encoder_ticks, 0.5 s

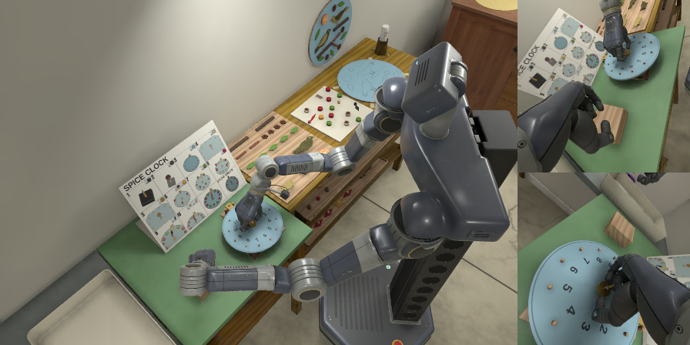R joints 10 29 -32 80 34 -73 -31, 526 -27 46, 0 -1 -100, 59 81 -1, 18, tips 17 23 107, 17 70 107, 7 43 74, -10 40 66, -21 39 59. L joints 15 63 -4 41 42 -103 -84, 616 220 157, 0 0 -100, -14 99 0, 9, tips 17 -30 106, 18 -64 108, 7 -44 74, -10 -40 66, -21 -39 60. Torso joints 607. Base. Camera 353 738 1296, 11 -62 -77, -99 -9 -7
2157,2381,1682,2963,2430,1217,1697,18,17,23,107,17,70,107,7,43,74,-10,40,66,-21,39,59,2214,2767,2000,2512,2525,877,1089,9,17,-30,106,18,-64,108,7,-44,74,-10,-40,66,-21,-39,60,607,0,0,2048

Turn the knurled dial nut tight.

2094,2630,1652,2581,2766,998,1031,11,17,28,106,17,65,107,7,43,74,-10,40,66,-21,38,59,2214,2766,2000,2516,2525,875,1090,9,17,-30,106,18,-64,108,7,-44,73,-10,-40,66,-21,-39,60,607,0,0,2048
